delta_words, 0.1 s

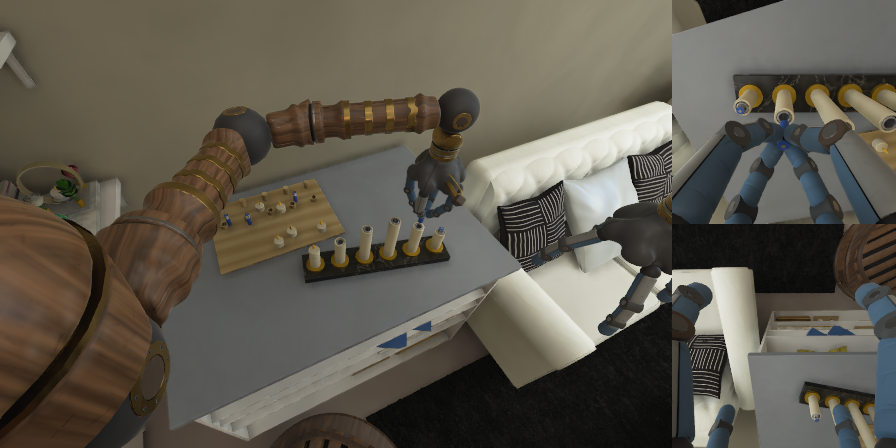R 518 526 303, 1 100 1, -93 1 38, 195, tips 0 -110 179, 109 0 179, 0 109 179, -109 0 179. L 232 594 541, 0 100 0, -58 0 -82, 8, tips 0 13 178, 14 0 179, 0 -15 178, -14 0 178. Base. Head 22 50. Camera 805, 0 77 64, 100 0 0

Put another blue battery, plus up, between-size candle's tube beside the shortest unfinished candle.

R right 0r500500500 L down 13 close 8t500489493i483500490m500516491r517500490 B500500500
